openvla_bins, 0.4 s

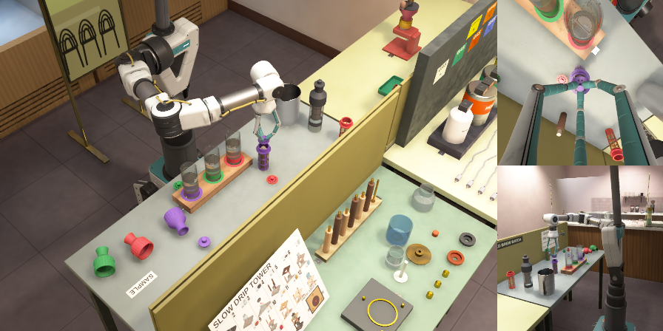R 56 -105 1987, 1 68 73, 54 -62 57, 8, tips 0 -10 199, 9 5 199, -9 6 200. Base. Camera 1546, -1 -68 -73

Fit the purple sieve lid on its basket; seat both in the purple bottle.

128 141 141 128 128 128 0 128 128 128 128 128 128 127 127 128 128 128 128
